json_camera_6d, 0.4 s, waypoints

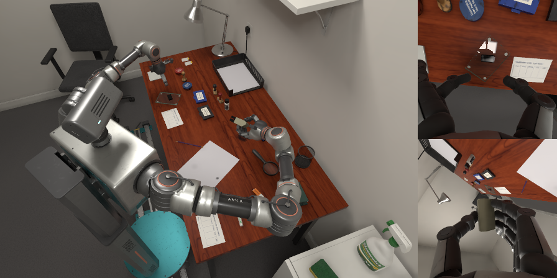R 168 -67 1239, -50 -28 82, -43 90 4, 25, tips 0 -23 145, 23 15 146, 0 19 145, -23 19 146. L -276 -363 1630, 18 56 81, 37 72 -58, 56, tips 0 37 134, 23 -102 129, 0 -36 136, -23 -101 131. Base. Camera 1203, -5 -61 -79
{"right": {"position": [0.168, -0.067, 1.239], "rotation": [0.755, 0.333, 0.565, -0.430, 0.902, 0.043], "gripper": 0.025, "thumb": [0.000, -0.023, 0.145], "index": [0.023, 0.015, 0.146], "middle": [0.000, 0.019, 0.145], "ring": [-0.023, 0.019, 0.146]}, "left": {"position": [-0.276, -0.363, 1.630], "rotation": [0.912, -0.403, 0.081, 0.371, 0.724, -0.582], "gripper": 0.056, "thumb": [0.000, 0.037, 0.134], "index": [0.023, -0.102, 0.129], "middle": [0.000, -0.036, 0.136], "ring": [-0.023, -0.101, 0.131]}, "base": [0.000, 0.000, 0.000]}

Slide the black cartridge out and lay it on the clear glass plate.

{"right": {"position": [0.169, -0.067, 1.239], "rotation": [0.755, 0.333, 0.565, -0.431, 0.902, 0.043], "gripper": 0.010, "thumb": [0.000, 0.006, 0.132], "index": [0.023, 0.002, 0.140], "middle": [0.000, 0.004, 0.139], "ring": [-0.023, 0.002, 0.140]}, "left": {"position": [-0.276, -0.362, 1.630], "rotation": [0.912, -0.403, 0.072, 0.366, 0.725, -0.583], "gripper": 0.055, "thumb": [0.000, 0.036, 0.133], "index": [0.023, -0.102, 0.129], "middle": [0.000, -0.036, 0.135], "ring": [-0.023, -0.103, 0.129]}, "base": [0.000, 0.000, -0.068]}
